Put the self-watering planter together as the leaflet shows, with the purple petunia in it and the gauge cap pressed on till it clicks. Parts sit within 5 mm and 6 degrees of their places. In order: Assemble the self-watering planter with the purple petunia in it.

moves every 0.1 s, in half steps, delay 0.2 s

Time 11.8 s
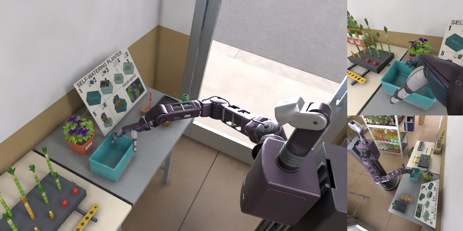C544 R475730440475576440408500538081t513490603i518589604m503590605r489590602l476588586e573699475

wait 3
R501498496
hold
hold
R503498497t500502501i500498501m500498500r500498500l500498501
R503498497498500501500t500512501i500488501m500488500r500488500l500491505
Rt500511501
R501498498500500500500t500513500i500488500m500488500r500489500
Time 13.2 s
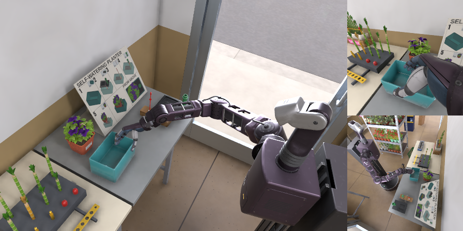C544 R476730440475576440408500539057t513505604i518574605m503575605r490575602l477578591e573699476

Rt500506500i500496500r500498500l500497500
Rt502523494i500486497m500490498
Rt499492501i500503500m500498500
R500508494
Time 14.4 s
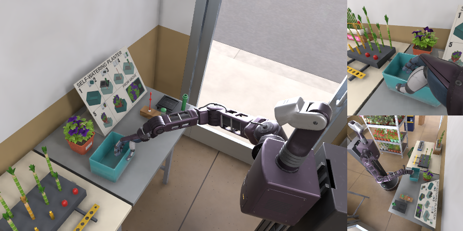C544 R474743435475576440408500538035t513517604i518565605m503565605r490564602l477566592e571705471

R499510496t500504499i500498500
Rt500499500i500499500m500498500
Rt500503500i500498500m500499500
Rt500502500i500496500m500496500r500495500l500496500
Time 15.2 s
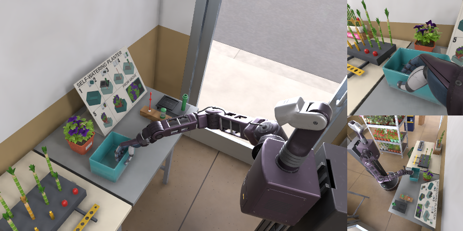C544 R474748433475576440408500539023t513522604i518557605m503559605r490557602l477559592e571708469

Ri500496500m500496500r500495500l500495500
Rt500503500i500496500m500496500r500494500l500495500
Rt500503500i500496500m500496500r500495500l500495500
Rt500503500i500495500m500496500r500494500l500495500
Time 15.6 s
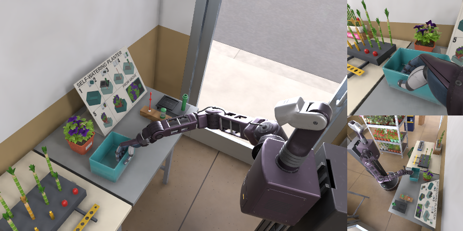C544 R474748433475576440408500539015t513526604i518552605m503554605r490551602l477553592e571708469

Rt500503500i500495500m500496500r500498500l500495500
Rt500503500i500495500m500496500r500500499l500495500
Rt500504500i500497500m500496500r500500499l500496500
Ri500500499m500496500l500499500
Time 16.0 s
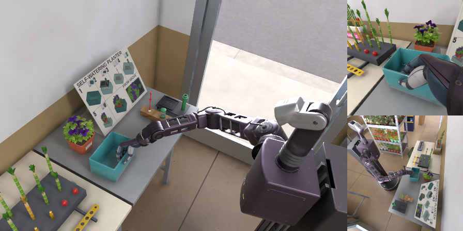C544 R473748433475576440408500539007t513529604i518547606m503549605r489547603l477547592e571708469

Rt500499500m500495500
Rt500503499i500496499m500500499l500498499
Rt500507497i500493498m500499498r500499500
Rt501512496i499491498m500498498r500498499
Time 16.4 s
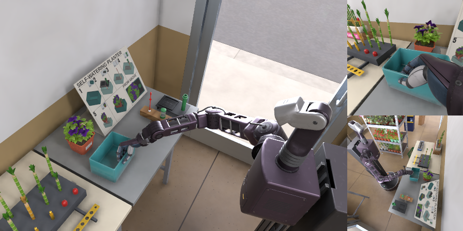C544 R473748434475576440408500538004t513530604i518547605m503546606r489547602l477546592e571708469

Rl501499500
Rm500497499l501498500
hold
Ri500492497
Rl501497499
hold
R505498497
R518498510500504500500
R532498524500508500500
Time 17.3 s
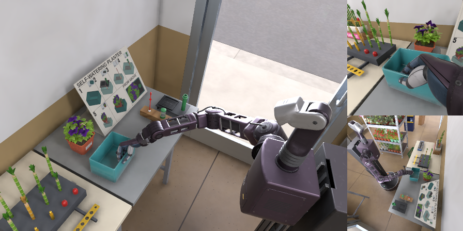C544 R473748434475576440408500538002t513532604i518545606m503546605r489547602l477545592e571708469

R547498539500510500500
R553498547500512500500m500499500r500499500
R553498552501512498500i499495498
R552498549501512498500i500497499m500501501l499495498
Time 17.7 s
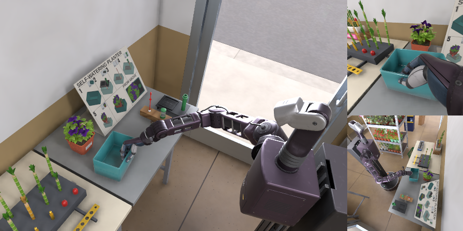C544 R478748437473576441409500542003t513530605i518544605m503546605r489547602l477547593e576708472

R546498543500512500500m500498499
R538498534500510500500t501510497i500498499m500499499l499496499
R525498522501508498500t500504499i500499499r500499500l500499500
Rt500499500i500501500m500502500r500501500l500501500
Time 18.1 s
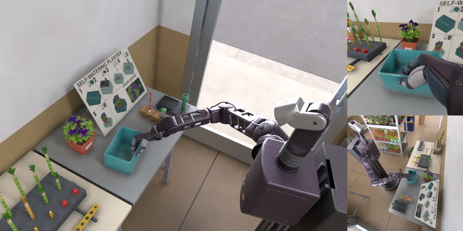C544 R488748446469576443412500548003t513529605i518543605m503546605r489547602l477548593e587706477

Rt500497500i500503500m500504500r500504500l500503500
Rt500495499i500505500m500506500r500505500l501503500
Rr500505500
Rt500498500l500503500
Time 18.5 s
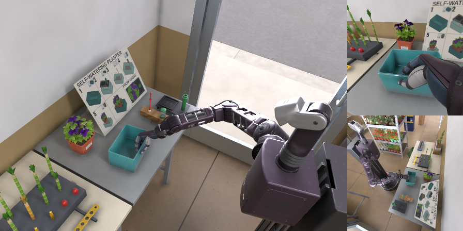C544 R490748449468576444413500550006t513527605i518543605m503546605r489548603l478550593e590705478

Rl500503500
R501496498t500495500i500510500m500507500r500507500l498515498
R503480503t500489500i500517501m500514501r500510500l499514499
R505460510t500490500r501510500l499510499
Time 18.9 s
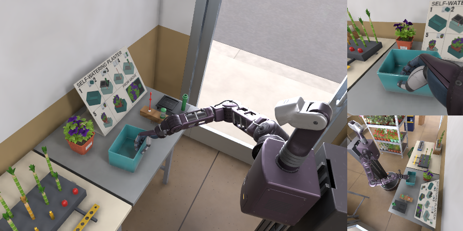C544 R491747449467576444414500551014t513523605i518548605m503552605r489553602l479554593e590705479

R513438519t500494500r501508500l499505499e516456524
R518428524l499501500
R518434524
R513450519
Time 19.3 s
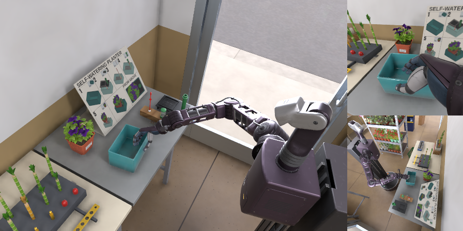C544 R492741452467576444414500551038t513514605i518564606m503565605r490564603l478567592e591700481

R505474510
R501488502
hold
hold
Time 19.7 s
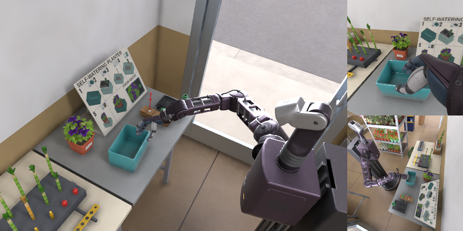C544 R494730456467576444414500551039t512513605i518565606m503565605r490566603l477568592e595693484

hold
R513500512500508500500t500496500i500505500m500504500r500504500l500504500
R529500530500518500500
R544498549501528498500t500496500
